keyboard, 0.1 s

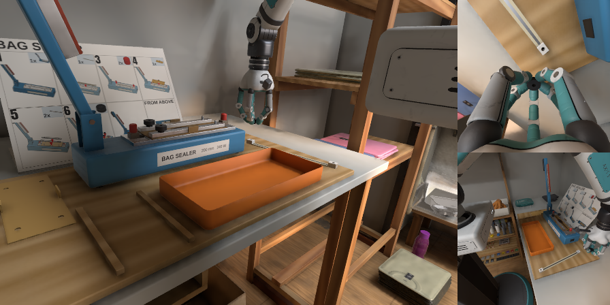R 91 189 860, 0 100 -1, -72 1 69, 19, tips 0 -18 145, 17 -5 146, 10 14 145, -10 14 145, -16 -6 145. Base. Camera 264, 2 33 94, 100 -6 0

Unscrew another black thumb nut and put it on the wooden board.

> d1 f11 w1 e5 x15
